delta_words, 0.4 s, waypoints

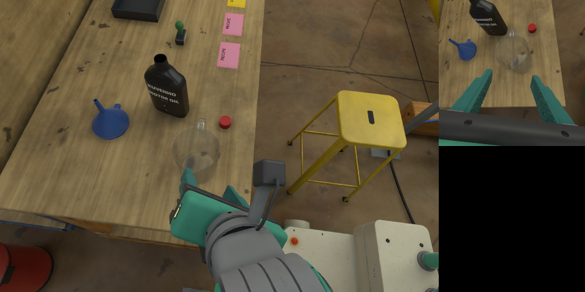R -6 424 132, -18 78 59, 89 39 -25, 70. Camera 1577, 3 90 44, 100 -3 0

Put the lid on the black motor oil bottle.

R right 74 down 79 away 112 tipaway 6 cw 14 tipright 3
